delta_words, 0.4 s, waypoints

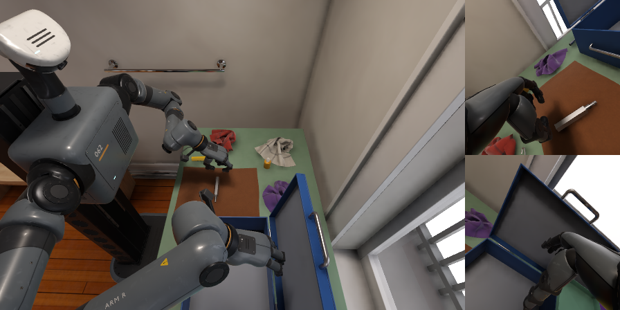R 34 566 171, 0 100 0, 100 0 -5, 96, tips 17 -13 122, 29 106 123, 6 107 125, -18 107 121. L -71 736 558, 1 100 0, -100 1 3, 15, tips 18 -25 108, 26 -69 109, 6 -43 76, -13 -40 67. Base. Camera 825, -2 76 65, 100 2 0

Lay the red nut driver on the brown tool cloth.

R right 0 L right 0 close 9t501492502i500504502m500498505r500500500 B500500500
